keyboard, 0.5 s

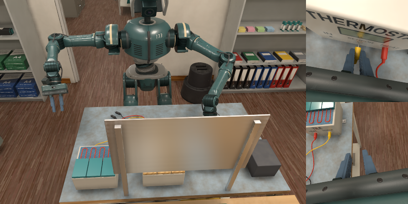R -457 728 810, 15 76 -63, -97 -1 -24, 26. L 294 867 730, 2 86 -52, -100 -1 -4, 13. Base. Camera 913, 1 64 77, 100 -1 0

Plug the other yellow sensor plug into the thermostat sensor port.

L> d1 s11 x12
